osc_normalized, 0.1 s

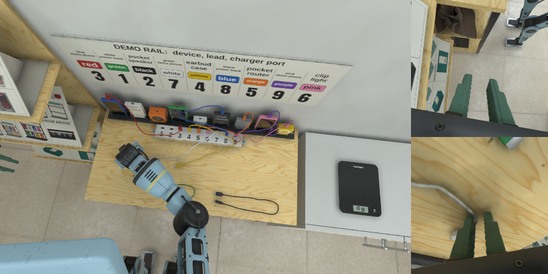R 570 109 18, 22 30 -93, -79 61 1, 14. L 444 480 168, -6 -41 -91, -99 12 1, 22. Base. Camera 343 -249 1123, 30 4 -95, 12 -99 0

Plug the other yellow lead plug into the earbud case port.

[0.000, 0.000, 0.075, 0.000, 0.000, 0.000, 0.74, 0.000, 0.000, 0.000, 0.000, 0.000, 0.000, 0.59, 0.000, 0.000, 0.000]
